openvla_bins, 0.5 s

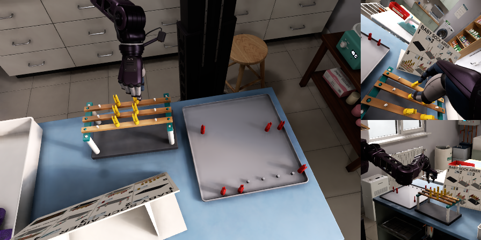R -115 -79 732, 5 54 84, -9 84 -54, 13, tips 12 21 105, 13 57 105, 5 37 62, -8 35 54, -18 33 48. Base. Camera 809, -3 -53 -84

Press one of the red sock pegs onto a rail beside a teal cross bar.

188 185 115 124 177 180 40 128 128 128 128 128 128 128 128 128 128 127 129 129 128 129 128 128 128
